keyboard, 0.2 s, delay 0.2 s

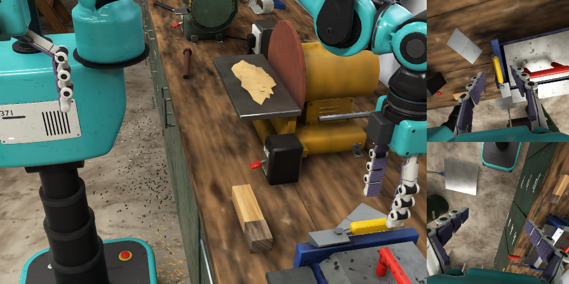R -254 314 524, 0 100 0, 98 0 19, 116. L 261 472 538, 0 100 0, 19 0 -98, 59. Camera 1567, 0 56 83, 100 -1 0

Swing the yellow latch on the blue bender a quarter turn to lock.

L> f12 x25
